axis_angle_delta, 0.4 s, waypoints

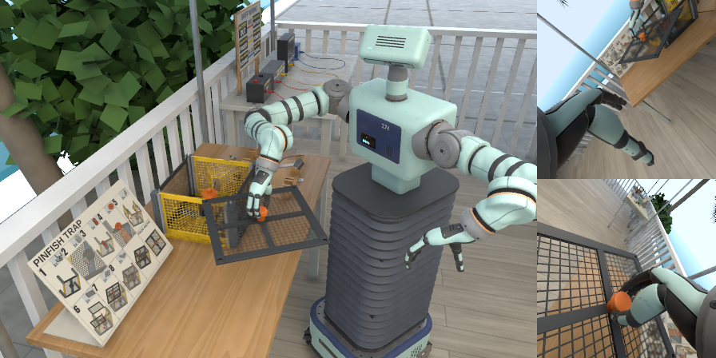R 553 15 274, 0 0 -100, 94 35 1, 29, tips 12 17 104, 20 58 105, 5 58 105. L 432 482 361, 0 0 -100, -71 71 0, 81, tips 13 10 103, 18 -89 104, 3 -90 105. Base. Camera 1077 853 972, -47 -72 -52, -83 56 -2

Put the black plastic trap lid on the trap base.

right position: 0.1 0.0 0.0; rotation: -0.43 0.73 -0.53 0.6; gripper: 1.4; thumb: 0.1 1.4 -0.3; index: -0.1 -0.6 -0.2; middle: 0.0 -0.8 -0.3
left position: 0.2 -0.1 0.0; rotation: -0.26 -0.96 0.08 0.2
base: -6.0 -7.6 8.5
